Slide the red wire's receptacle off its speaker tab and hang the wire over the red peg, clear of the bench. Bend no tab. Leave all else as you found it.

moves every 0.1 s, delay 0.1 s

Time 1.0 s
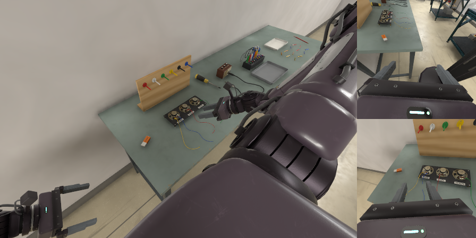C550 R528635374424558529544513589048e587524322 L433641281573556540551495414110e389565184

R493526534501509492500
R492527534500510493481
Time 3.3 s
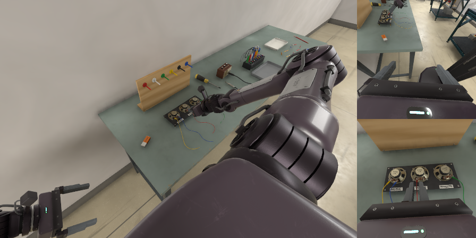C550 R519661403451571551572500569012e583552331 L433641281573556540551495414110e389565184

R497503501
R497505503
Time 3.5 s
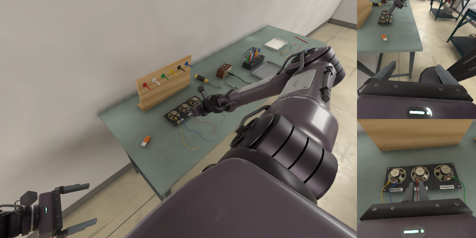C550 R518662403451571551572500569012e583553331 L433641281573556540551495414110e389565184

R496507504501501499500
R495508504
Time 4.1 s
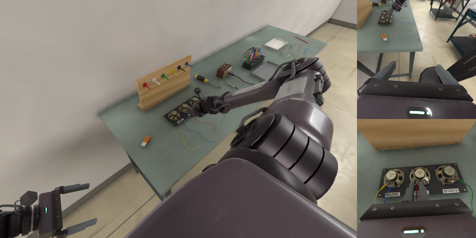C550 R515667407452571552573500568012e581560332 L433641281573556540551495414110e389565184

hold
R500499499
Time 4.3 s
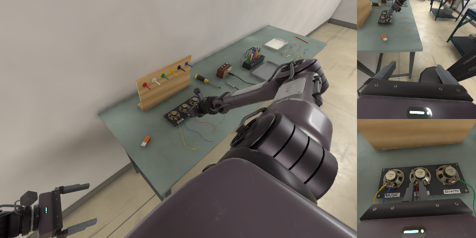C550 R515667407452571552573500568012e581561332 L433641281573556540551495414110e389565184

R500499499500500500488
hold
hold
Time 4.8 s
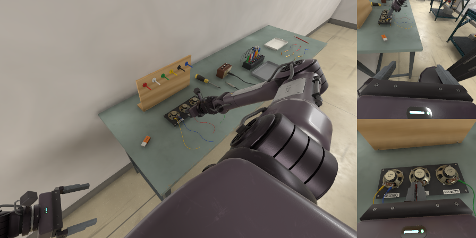C550 R515667407452571552573500568005e580561332 L433641281573556540551495414110e389565184

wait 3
R500497497
R501496496
R502495496
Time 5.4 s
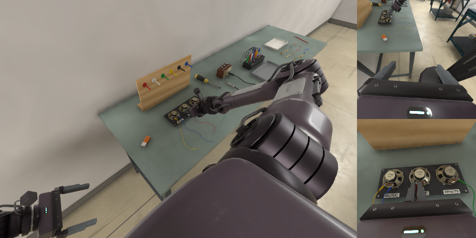C550 R515667407452571552573500568004e580561332 L433641281573556540551495414110e389565183

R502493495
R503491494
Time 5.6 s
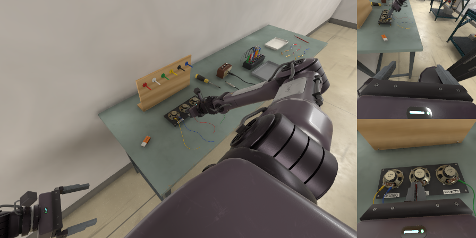C550 R515667406452571552573500568004e581560331 L433641281573556540551495414110e389565183

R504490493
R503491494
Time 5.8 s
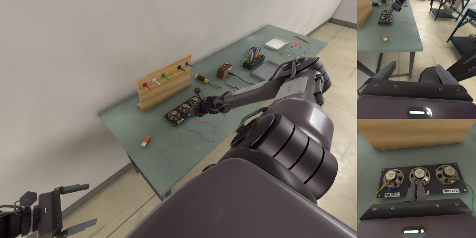C550 R516666406453571552574500568004e581559331 L433641280573556540551495414110e389565183

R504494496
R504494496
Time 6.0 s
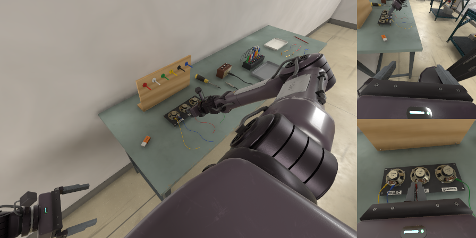C550 R516664406452571552573500568005e582557332 L433641281573556540551496414110e389565184

R505493496
R503494496
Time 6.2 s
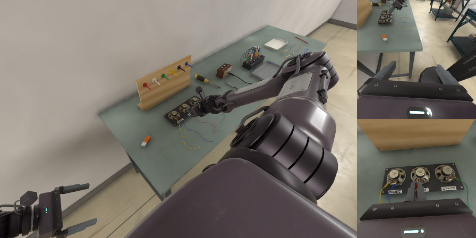C550 R517663405452571552573500568005e583555331 L433641281573556540551495414110e389565184

R501497497
hold
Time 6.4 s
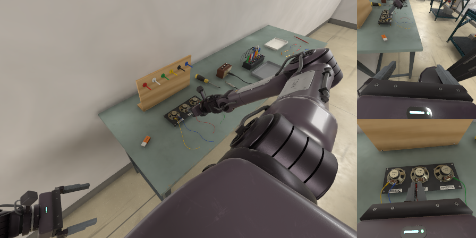C550 R518662404452571552573500568005e583554331 L433641281573556540551495414110e389565184

hold
hold
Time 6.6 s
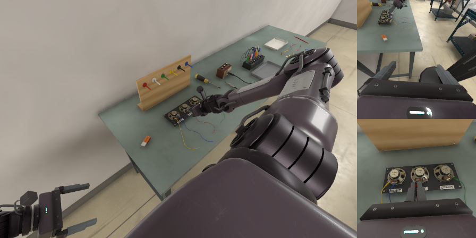C550 R518662404452571552573500568004e583554331 L433641281573556540551495414110e389565184

hold
R500494498499501501500
R500487498498503502500
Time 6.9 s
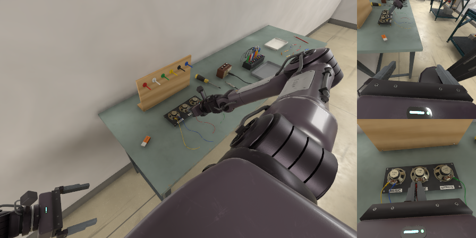C550 R518662404452571552573500568004e583554331 L433641281573556540551495414110e389565184

R498476498497506504500
R496467497495510506500
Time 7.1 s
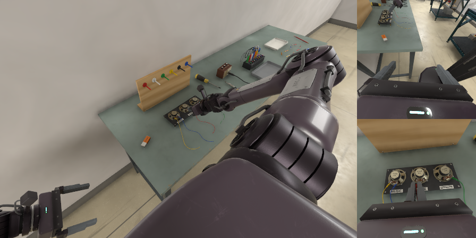C550 R518660404452571552575502566004e584552331 L433641281573556540551495414110e389565184

R493463497493512508500
R491462497492512509500
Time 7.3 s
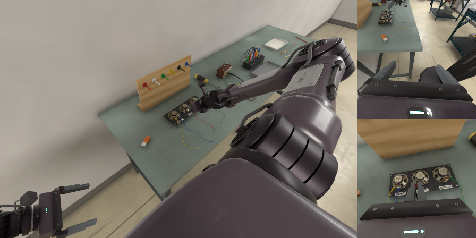C550 R517653403453571553579508560004e585546330 L433641281573556540551495414110e389565184

R488465498492513509500
R486469498493513508500
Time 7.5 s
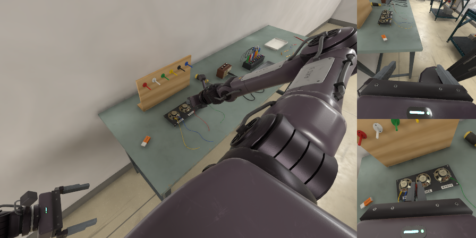C550 R515644403453571553584517552004e586541328 L433641281573556540551495414110e389565184

R484471498493513508500
R482472497493513509500
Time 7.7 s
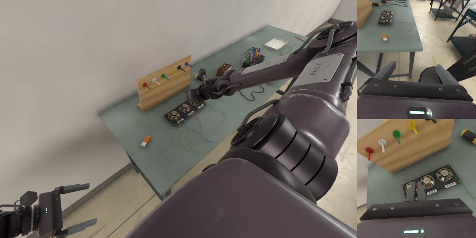C550 R512638403454571554587525542004e586538327 L433641281573556540551495414110e389565184

R481475497493512509500
R480478497492512509500
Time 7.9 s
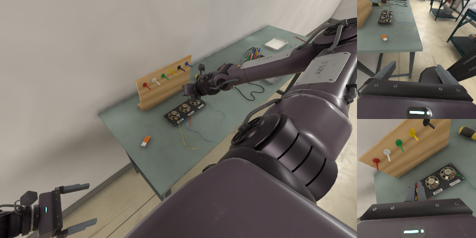C550 R508632403455571555589533531004e587536326 L433641281573556540551495414110e389565184

R479480498492513509500
R478482497493513509500
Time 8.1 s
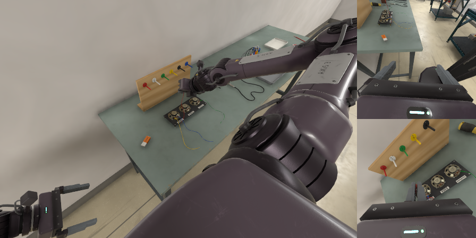C550 R504627403455571554589541521004e587537327 L433641281573556540551495414110e389565184

R478483497493513509500
R478484497493513509500
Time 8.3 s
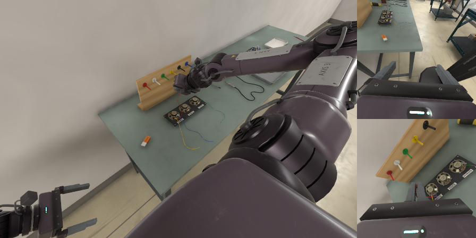C550 R499623402455571555587548509004e587539327 L433641281573556540551495414110e389565184

R479486497493513509500
R479487498493513509500
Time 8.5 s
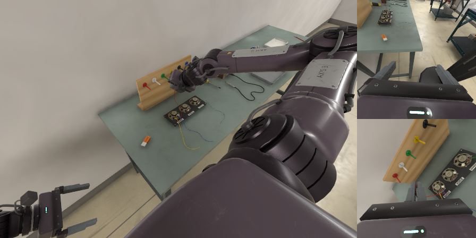C550 R494620402456571555584554497004e586542328 L433641281573556540551495414110e389565184

R479488498493513509500
R479490497493513509500
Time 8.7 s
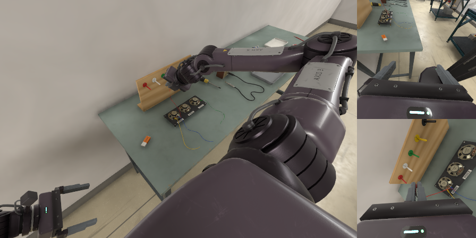C550 R489617402457571556579560486004e584545330 L433641281573556540551495414110e389565184

R480491497494513509500
R482491497494513508500
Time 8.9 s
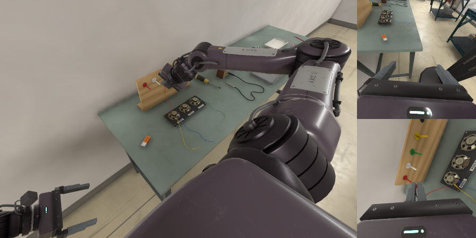C550 R484615401457571556573564475004e582549332 L433641281573556540551495414110e389565184

R482491498494513509500
R482493497493512509500
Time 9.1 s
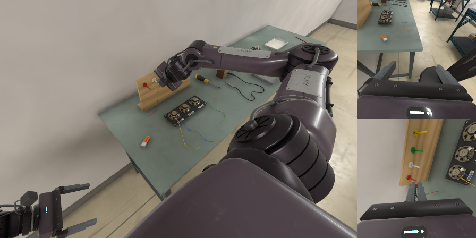C550 R480613401458571557565567465004e580553334 L433641281573556540551495414110e389565184

R484494497494512509500
R487495498495511508500
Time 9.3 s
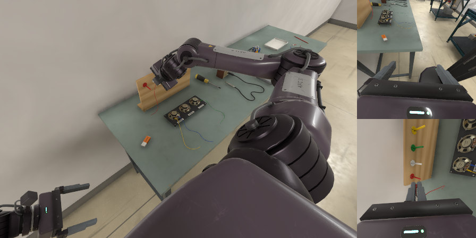C550 R476612401459571557557569455004e576557336 L433641281573556540551495414110e389565184

R491495498496507506500
R495497498498504503500
